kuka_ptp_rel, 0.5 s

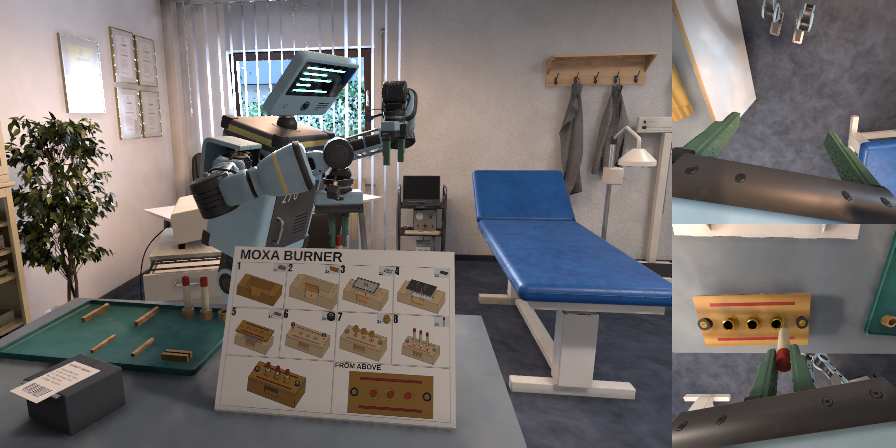R joints 95 63 -61 95 -93 109 87, 476 -415 221, -1 1 -100, -84 -55 1, 17. L joints 121 18 -69 91 105 -115 80, 428 60 373, 0 0 -100, 0 100 0, 110. Torso joints 476. Base. Camera 1009 -1420 512, -46 86 -21, 88 47 -1

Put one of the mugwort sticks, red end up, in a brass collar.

R: PTP_REL {A1 7.78, A2 -17.02, A3 -9.17, A4 -24.99, A5 -4.24, A6 -3.91, A7 1.20}
R: GRIP(10.9)
L: PTP_REL {A1 -0.06, A2 -0.05, A3 -0.04, A4 0.06, A5 0.01, A6 0.05, A7 0.10}
